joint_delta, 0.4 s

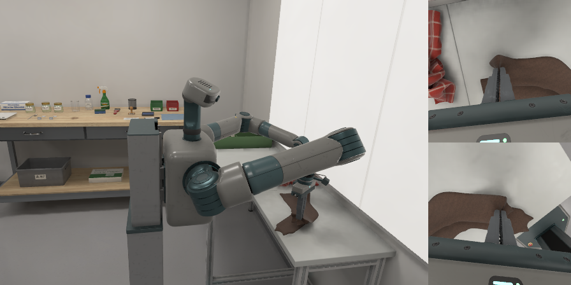R joints 112 7 -122 102 108 -58 138, 544 21 838, 1 0 -100, -82 -58 0, 3. L joints 96 43 -103 97 84 -74 54, 684 258 836, 19 -1 -98, -3 -100 0, 4. Torso joints 606. Base. Camera -87 -1003 1536, 21 93 -31, 98 -21 4

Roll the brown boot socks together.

R508494501565476520558497 L499534500570503477547502 B500500500
